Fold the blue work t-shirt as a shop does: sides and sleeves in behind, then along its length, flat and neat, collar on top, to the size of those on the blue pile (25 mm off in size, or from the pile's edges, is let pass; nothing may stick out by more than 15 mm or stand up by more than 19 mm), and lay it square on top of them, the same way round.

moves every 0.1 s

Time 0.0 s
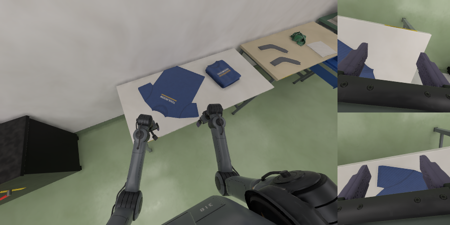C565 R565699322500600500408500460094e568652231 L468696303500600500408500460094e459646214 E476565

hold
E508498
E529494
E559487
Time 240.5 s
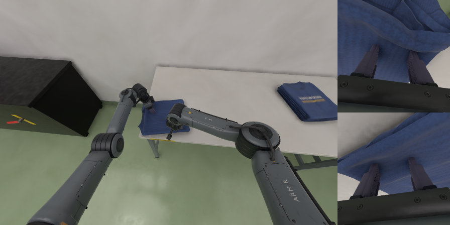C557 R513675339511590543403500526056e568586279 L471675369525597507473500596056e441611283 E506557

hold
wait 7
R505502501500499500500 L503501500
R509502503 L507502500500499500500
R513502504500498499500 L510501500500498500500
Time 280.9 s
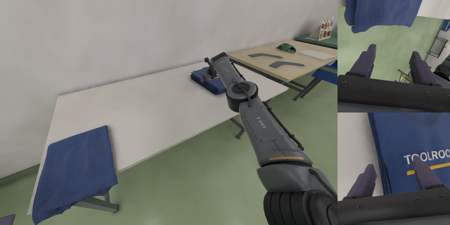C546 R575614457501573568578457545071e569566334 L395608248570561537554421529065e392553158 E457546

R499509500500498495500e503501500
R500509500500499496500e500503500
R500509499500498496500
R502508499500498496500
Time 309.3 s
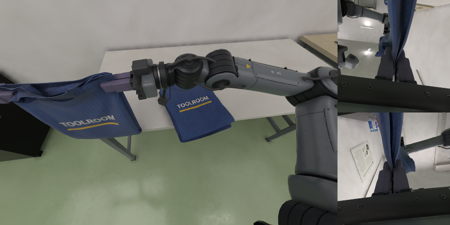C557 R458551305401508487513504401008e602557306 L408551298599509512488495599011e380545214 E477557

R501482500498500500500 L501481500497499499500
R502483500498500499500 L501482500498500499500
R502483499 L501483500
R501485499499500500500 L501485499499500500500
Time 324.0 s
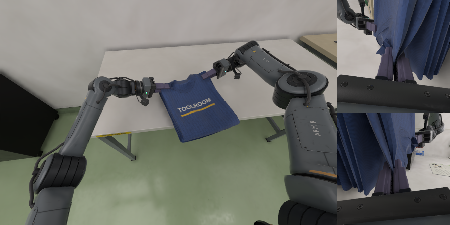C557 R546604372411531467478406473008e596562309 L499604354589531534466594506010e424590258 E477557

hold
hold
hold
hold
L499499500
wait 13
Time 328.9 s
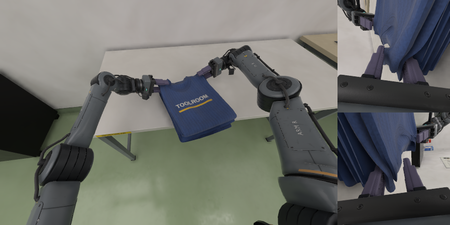C557 R542608379412534466468406488036e588569311 L497607361587534535469594488036e432583262 E477557

R504501501500503500500 L496501498
R506501502500504500500 L494501498
R509502503500505500500 L493501497
R511501505500506500500 L491501496
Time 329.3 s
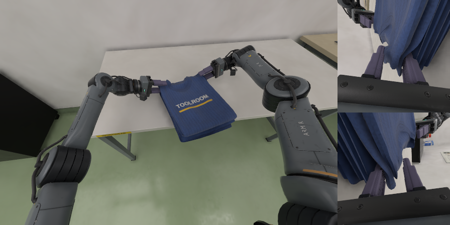C557 R545608380410534471468406490036e592568310 L494608360587534535469594488036e430584261 E477557

R512501505500507499500 L489501495
R513500505500508499500 L488500495
R513500506500509500500 L488500495
R513501506500509500500 L487500495
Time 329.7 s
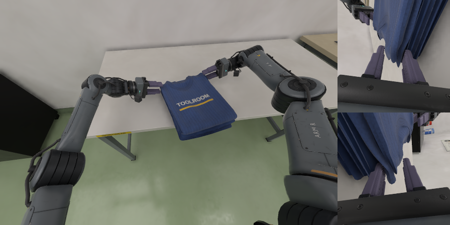C557 R550608382407534483467406494036e599567308 L489608358587534535468594488036e425586259 E477557

R513501505500508500500 L488500494
R513500505500508499500 L488499495
R512498505500507499500 L489498496
R511496504500506500500 L491496496
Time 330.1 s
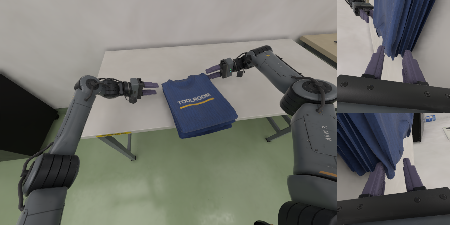C557 R556608384406534493466406498036e605566305 L484607356587534535469594488036e421587257 E477557

R508496504500505500500 L492496497
R504497502
hold
hold
hold
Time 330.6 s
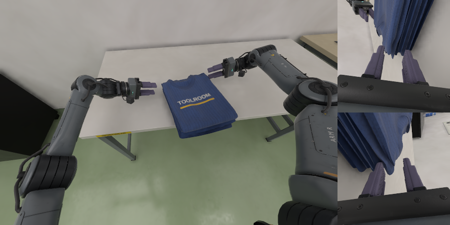C557 R557607385406534496466406499036e608566304 L482606355587534535469594488036e420587256 E477557

hold
hold
R509500500
R519499501500500500497
R525499500500500500497
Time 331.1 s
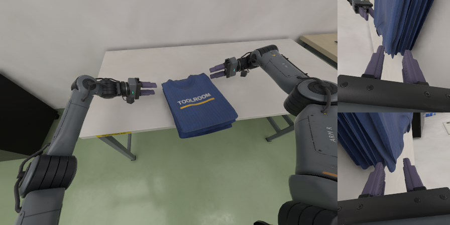C557 R562607385406534496466406499036e607566304 L482606355587534535469594488036e420587256 E477557

R526499499
R523499497
R518499495500500501497
R514500491
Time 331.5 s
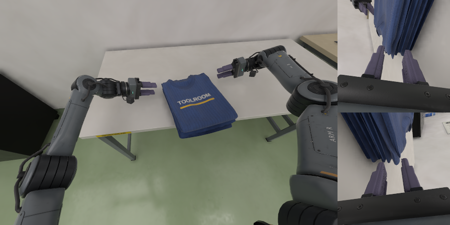C557 R571606384406534496466406499030e609566303 L482606355587534535469594488036e420587256 E477557

R511501486500499501496
R511501481500499501500
R511501477500499502497
R511502472500499502500
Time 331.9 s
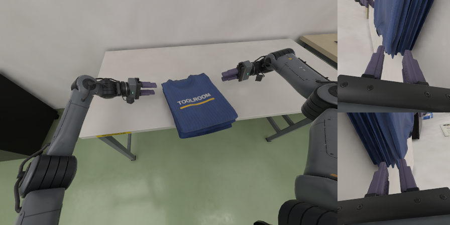C557 R576606376405532496468405498023e619564297 L482606355587534535469594488036e420587256 E477557

R510502469500499502496
R509501467500499502500
R509502465499498502497
R508502465
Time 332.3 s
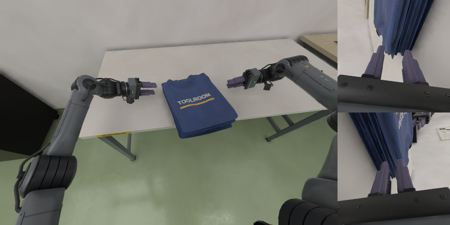C557 R580607362404529494471404498016e632565285 L482606355587534535469594488036e420587256 E477557

R506502467500499501500
R505502468500498502500
R504503470499497502495
R503503471500496502500
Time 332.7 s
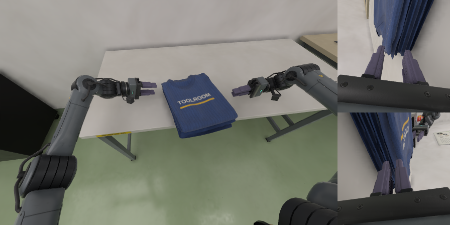C557 R583608348404527492473404498011e640568274 L482606355587534535469594488036e420587256 E477557

R503503472500496502500
R503503473499497502500
R503504473499497502497
R502504474500497502500 L500500499
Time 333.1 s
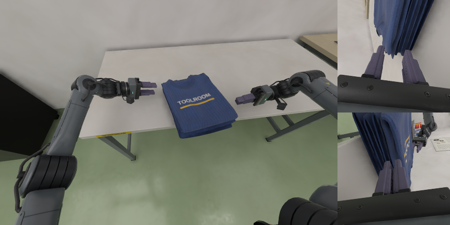C557 R584610335404524487476403497007e644571267 L482606355587534535469594488036e420587256 E477557

R501504476500497502500
R501503477
R502503479500498501500
R502503482500498501500 L500500500
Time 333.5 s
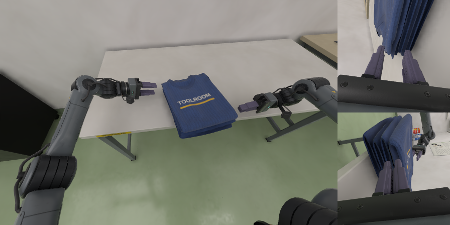C557 R585611325404522484479402496007e647573260 L482606355587534535469594488036e420587256 E477557

R501502485499498501503
R500501491500499501503
R500501497500499500503
R500500500500499500503
